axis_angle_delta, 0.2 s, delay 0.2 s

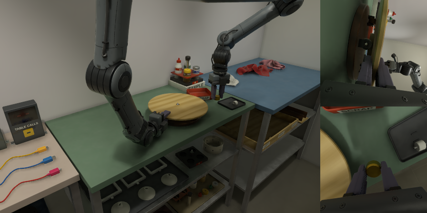R 323 -297 83, -1 0 -100, -14 -99 1, 33. L 290 10 56, 60 -80 -3, 1 -2 100, 14. Base. Camera -534 423 569, 81 -37 -45, -42 -91 1

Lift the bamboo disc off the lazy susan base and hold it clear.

right position: -0.1 -0.3 -5.9; rotation: 0.01 -0.13 -0.99 2.6; gripper: 0.0
left position: 0.1 0.1 4.2; rotation: -0.82 -0.57 0.00 3.2; gripper: 0.0
base: 0.0 0.0 0.0
